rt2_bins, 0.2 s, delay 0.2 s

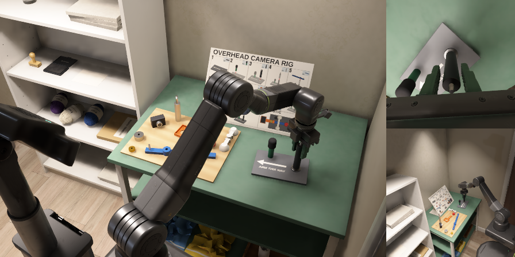R 692 -205 103, 0 0 -100, -45 -89 0, 36. Camera -343 -483 1143, 60 43 -67, 56 -83 -3

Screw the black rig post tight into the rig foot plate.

0 129 128 128 128 127 128 255
